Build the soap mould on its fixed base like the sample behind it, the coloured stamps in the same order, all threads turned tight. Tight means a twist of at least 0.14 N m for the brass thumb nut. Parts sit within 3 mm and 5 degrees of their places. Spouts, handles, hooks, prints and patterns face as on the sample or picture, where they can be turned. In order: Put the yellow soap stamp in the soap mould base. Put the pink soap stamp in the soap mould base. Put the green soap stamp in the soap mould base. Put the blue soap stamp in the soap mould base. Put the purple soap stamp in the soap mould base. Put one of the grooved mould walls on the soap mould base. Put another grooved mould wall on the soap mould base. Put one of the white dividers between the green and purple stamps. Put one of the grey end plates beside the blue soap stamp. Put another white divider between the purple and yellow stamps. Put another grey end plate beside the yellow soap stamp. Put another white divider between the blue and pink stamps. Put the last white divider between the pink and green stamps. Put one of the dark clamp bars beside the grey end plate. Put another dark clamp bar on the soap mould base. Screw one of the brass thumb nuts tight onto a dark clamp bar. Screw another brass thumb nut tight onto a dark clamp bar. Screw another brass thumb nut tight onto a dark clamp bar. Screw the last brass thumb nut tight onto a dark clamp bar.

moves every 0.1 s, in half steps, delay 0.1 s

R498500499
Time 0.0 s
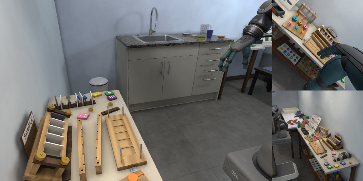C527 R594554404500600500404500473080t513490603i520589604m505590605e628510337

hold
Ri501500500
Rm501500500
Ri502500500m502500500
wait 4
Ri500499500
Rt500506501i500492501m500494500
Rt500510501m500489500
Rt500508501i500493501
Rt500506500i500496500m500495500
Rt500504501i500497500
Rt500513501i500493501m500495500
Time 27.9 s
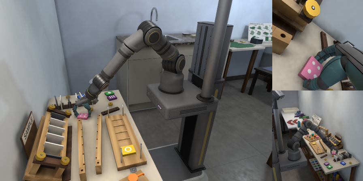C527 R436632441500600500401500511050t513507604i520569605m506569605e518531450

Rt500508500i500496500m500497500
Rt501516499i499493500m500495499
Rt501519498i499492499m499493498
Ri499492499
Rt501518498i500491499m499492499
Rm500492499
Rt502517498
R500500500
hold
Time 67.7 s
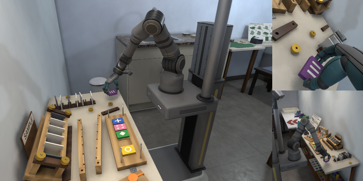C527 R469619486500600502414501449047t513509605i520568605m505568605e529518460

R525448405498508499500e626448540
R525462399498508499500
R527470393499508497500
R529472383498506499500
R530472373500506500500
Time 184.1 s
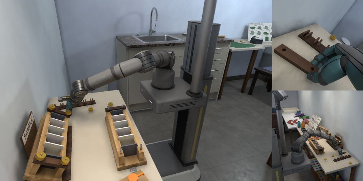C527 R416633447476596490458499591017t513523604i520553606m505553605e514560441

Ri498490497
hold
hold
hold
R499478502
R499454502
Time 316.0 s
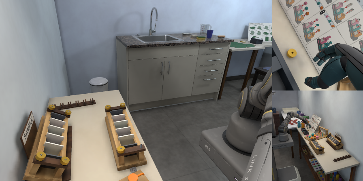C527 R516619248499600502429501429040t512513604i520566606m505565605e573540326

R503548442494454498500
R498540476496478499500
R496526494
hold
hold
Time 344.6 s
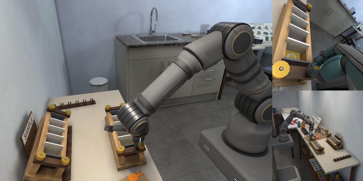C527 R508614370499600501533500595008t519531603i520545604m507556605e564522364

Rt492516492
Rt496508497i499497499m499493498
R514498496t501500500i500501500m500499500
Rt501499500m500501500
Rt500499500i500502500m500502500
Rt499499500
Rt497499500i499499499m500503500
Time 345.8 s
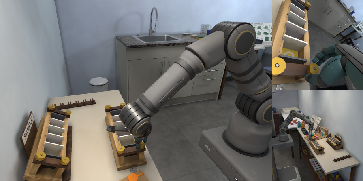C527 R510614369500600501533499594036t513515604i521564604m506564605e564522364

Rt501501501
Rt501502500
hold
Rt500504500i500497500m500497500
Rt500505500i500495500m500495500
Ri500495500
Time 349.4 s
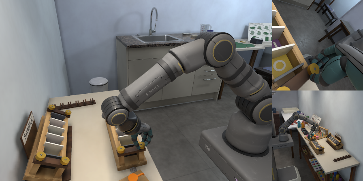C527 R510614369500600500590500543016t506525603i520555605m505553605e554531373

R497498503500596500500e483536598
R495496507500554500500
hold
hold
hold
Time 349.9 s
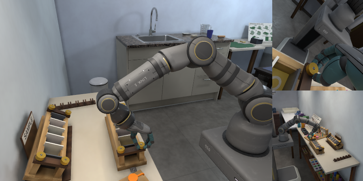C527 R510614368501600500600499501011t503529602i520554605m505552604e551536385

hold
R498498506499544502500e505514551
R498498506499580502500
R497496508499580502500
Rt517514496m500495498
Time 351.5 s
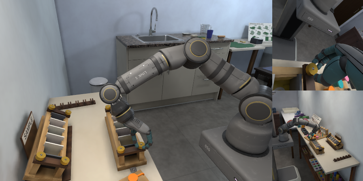C527 R509613369501600500593499462014t501529601i520557605m505553604e553539398

R501476504t510479502i500514500m501517500e507502515
R501452503t511471502i500518500m501525500e512498519
R500428500t508475501i500519500m501522500e514496520
R500410500t503481501i500518500m500518501e514494520
R500404500500500500500t501487499i500513499m500514501e514494515
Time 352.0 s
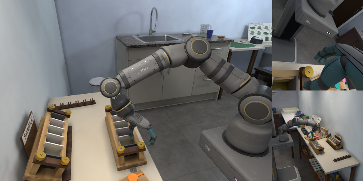C527 R509605369500600500593500462066t512500604i520579605m506579604e555539402

R499410502i500507499e511490506
R500426500e509490499
R500450500m500501500
R500474500
hold
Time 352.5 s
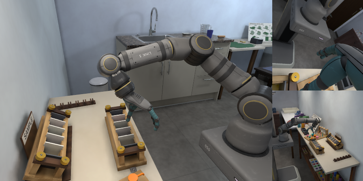C527 R509589369500600500593500462080t513490603i520589604m506590605e557537402

hold
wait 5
R501500498
hold
hold
hold
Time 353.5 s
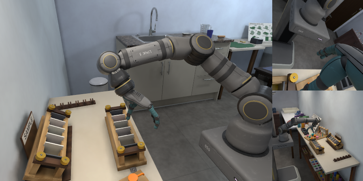C527 R510589369500600500593500463080t513490603i520589604m506590605e557537402

hold
hold
hold
hold
hold
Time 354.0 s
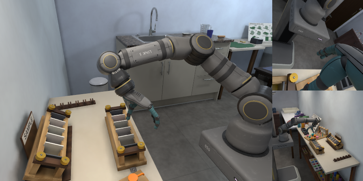C527 R510589369500600500593500463080t513490603i520589604m506590605e557537402

hold
hold
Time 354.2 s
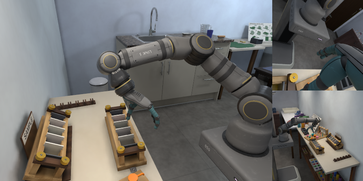C527 R510589369500600500593500463080t513490603i520589604m506590605e557537402

hold
hold
hold
hold
hold
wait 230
done
